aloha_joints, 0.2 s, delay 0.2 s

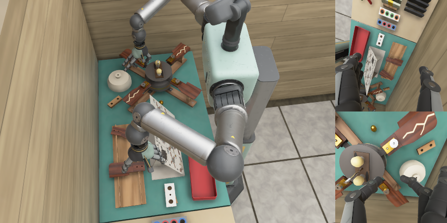R joints 93 68 -112 111 -70 -8 114, 446 -377 238, 3 -1 -100, 95 32 3, 41, tips 0 -30 145, 23 103 129, 0 28 146, -23 101 131. L joints 161 61 -147 122 -84 29 -23, 407 381 499, 0 0 -100, 94 35 0, 126, tips 0 76 145, 23 -74 147, 0 -74 147, -23 -74 147. Torso joints 931. Base. Camera 324 859 1565, -2 -56 -83, -100 3 0
[2.810, 1.061, -2.559, 2.133, -1.465, 0.509, -0.396, 1.00, 0.000, 0.076, 0.145, 0.023, -0.074, 0.147, 0.000, -0.074, 0.147, -0.023, -0.074, 0.147, 1.618, 1.183, -1.954, 1.945, -1.226, -0.135, 1.983, 0.32, 0.000, -0.030, 0.145, 0.023, 0.103, 0.129, 0.000, 0.028, 0.146, -0.023, 0.101, 0.131, 0.931, 0.000, 0.000, 0.000]

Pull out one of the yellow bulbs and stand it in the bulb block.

[2.809, 1.058, -2.558, 2.130, -1.466, 0.511, -0.397, 1.00, 0.000, 0.076, 0.145, 0.023, -0.074, 0.147, 0.000, -0.074, 0.147, -0.023, -0.074, 0.147, 1.622, 1.364, -2.026, 2.209, -1.217, -0.260, 2.236, 0.34, 0.000, -0.031, 0.145, 0.023, 0.102, 0.129, 0.000, 0.029, 0.146, -0.023, 0.104, 0.128, 0.930, 0.000, 0.000, 0.000]
